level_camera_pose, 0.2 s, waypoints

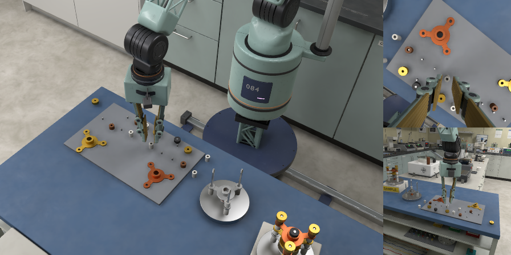R -88 1006 918, 0 100 0, -99 0 10, 25. Base. Camera 1939, 3 73 69, 100 -4 0
R478751480500600500401500510025 B500500500

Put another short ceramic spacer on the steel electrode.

R478758480500600500401500510025
